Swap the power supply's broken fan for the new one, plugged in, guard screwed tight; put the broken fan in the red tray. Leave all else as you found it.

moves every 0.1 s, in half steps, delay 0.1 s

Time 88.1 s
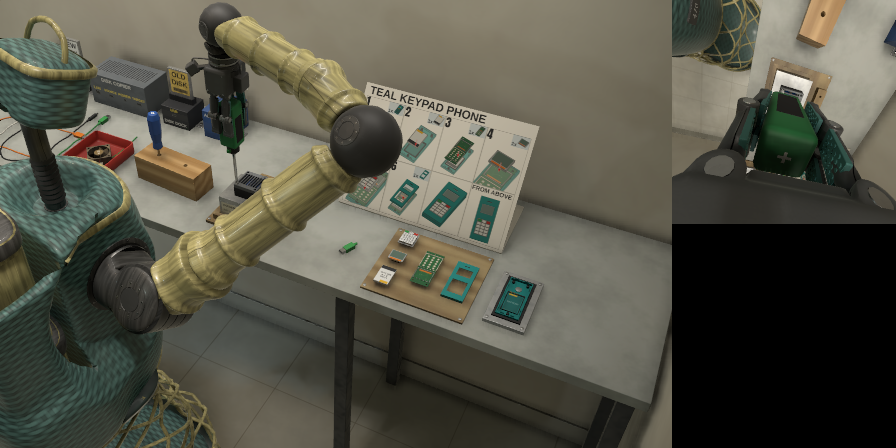C541 R442726600498600503545498589042e512671501

hold
hold
hold
hold
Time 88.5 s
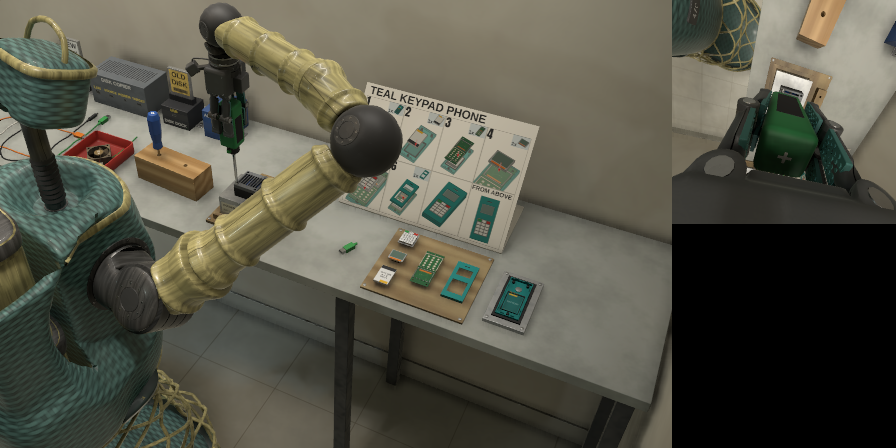C541 R442727601498600503545498589042e512671501

hold
hold
hold
hold
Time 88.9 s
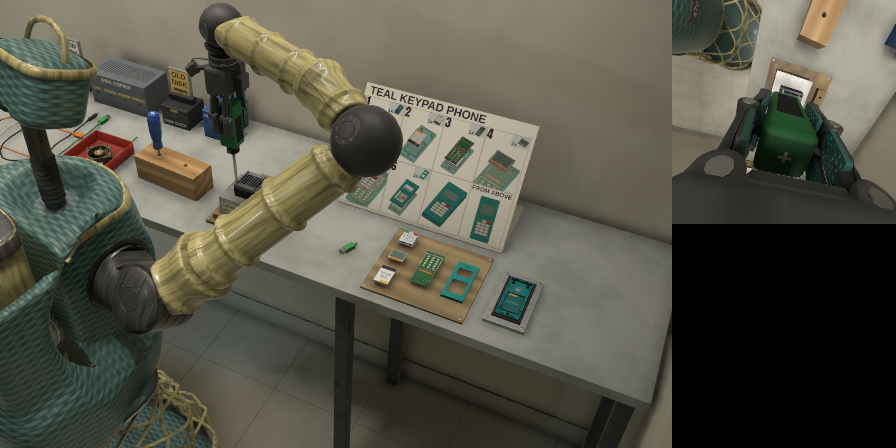C541 R442727601498600503544498590042e512671501

R500508500500504500500
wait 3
R500504500500502500500
R500500500500498500500
R500496500500492500500
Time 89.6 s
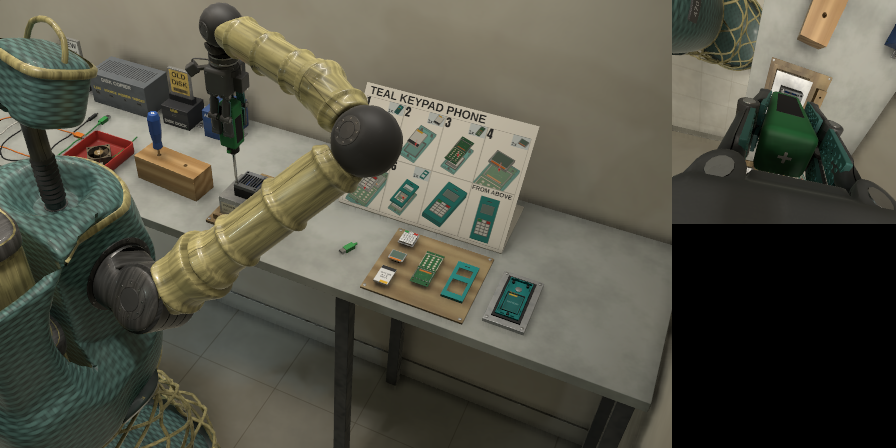C541 R442727601498600503544498590042e512671501

R500488500500486500500
R498468499
R496450501
R487452509
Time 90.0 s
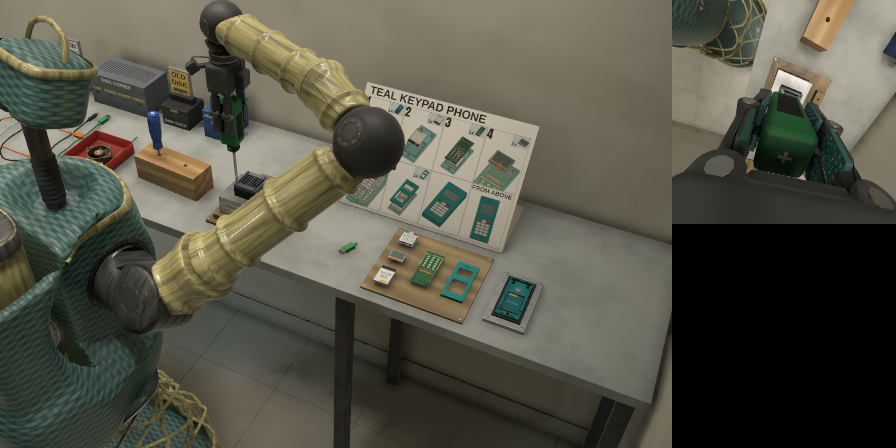C541 R442724600498600503537498593042e512671501

R478470519498502499500
R462494534498506499500
R447514544500508500500
R435526551502508501500
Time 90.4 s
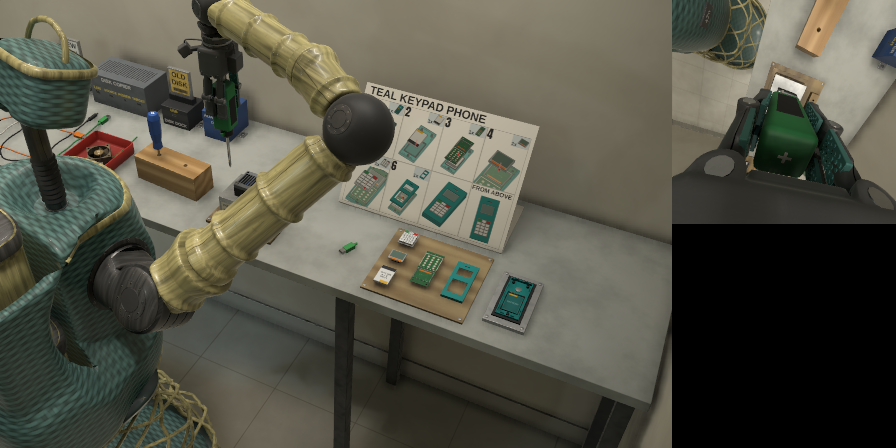C541 R438717605498600502539499592042e508666506

R432528557502510501500
R431530558500510500500
R431530558500510500500
R432530557502510501500
